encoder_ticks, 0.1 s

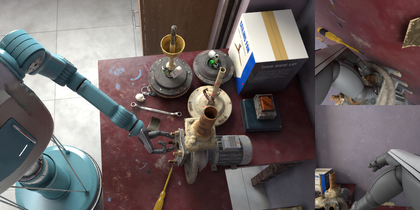R joints 59 46 -26 119 -86 57 -142, 425 -83 556, -12 79 -60, 81 43 40, 96, tips 15 -12 123, 21 106 124, 4 106 125. L joints -14 18 4 91 -2 -8 -86, 436 423 63, 73 67 -15, -55 70 46, 16, tips 15 -24 124, 15 -68 125, 6 -43 74. Torso joints 397. Camera 633 92 1256, -26 32 -91, 78 63 0
2720,2569,1750,3406,1074,2697,430,96,15,-12,123,21,106,124,4,106,125,1890,2251,2096,3082,2028,1952,1070,16,15,-24,124,15,-68,125,6,-43,74,397

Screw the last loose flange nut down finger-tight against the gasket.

2719,2569,1750,3406,1074,2697,430,96,15,-12,123,21,106,124,4,106,125,1892,2254,2094,3080,2028,1949,1070,8,15,-30,123,15,-63,124,6,-43,71,397
